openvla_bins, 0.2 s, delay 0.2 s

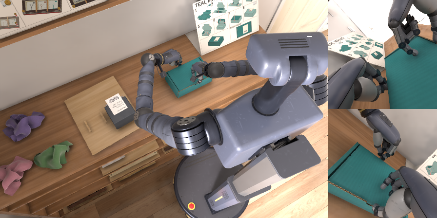R 171 -165 1294, 1 43 90, -44 -81 39, 22, tips 16 22 123, 16 74 125, 7 44 69, -10 40 62, -21 40 56. L 82 -246 1352, 36 22 91, -78 60 17, 0, tips 9 -50 121, 21 -44 122, 6 -44 68, -10 -41 60, -22 -40 54. Base. Camera 1171, -1 -44 -90

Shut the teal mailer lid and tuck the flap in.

128 128 128 128 128 128 100 128 128 128 128 130 128 128 128 128 128 128 129 128 128 128 128 128 128 128 128 128 0 128 128 128 128 128 128 128 128 128 128 128 128 128 128 128 128 128 128
